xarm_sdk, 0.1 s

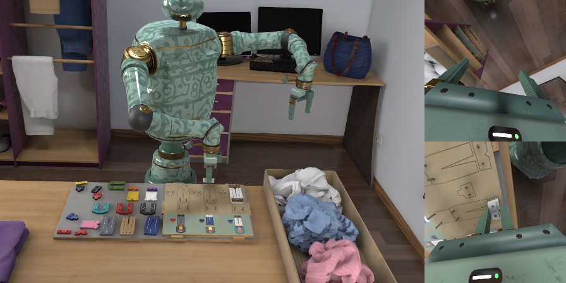R 391 -145 61, 0 -1 -100, -73 68 -1, 21. L 457 327 239, 0 0 -100, 0 100 0, 110. Base. Camera 1563 -1374 1042, -62 65 -43, 71 71 6
right.set_servo_cartesian([390.7, -144.8, 61.5, -179.5, -0.4, -133.0])
right.set_gripper_position(166)
left.set_servo_cartesian([456.8, 327.3, 238.5, -180.0, 0.0, -179.9])
left.set_gripper_position(850)
base.move(0.0, 0.0, 0.0)

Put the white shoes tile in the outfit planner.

right.set_servo_cartesian([392.2, -142.7, 52.5, -179.5, 0.0, -132.0])
right.set_gripper_position(129)
left.set_servo_cartesian([456.3, 326.5, 238.9, -180.0, 0.0, -179.9])
base.move(-0.1, -0.1, 0.0)
